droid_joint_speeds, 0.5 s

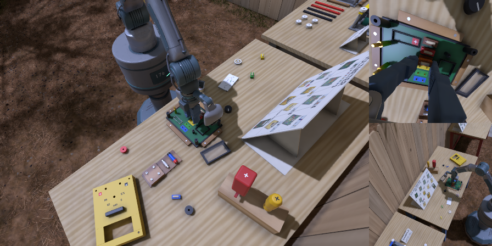R joints 11 36 100 1 40 76, 599 -109 37, 7 0 -100, 100 4 7, 28. Torso joints 100. Base. Camera 969 -352 697, -49 25 -84, 62 78 -13

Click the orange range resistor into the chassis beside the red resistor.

[0.00, 0.05, 0.01, 0.00, -0.06, 0.00, 0.80, 0.000, 0.000, 0.000, 0.000]
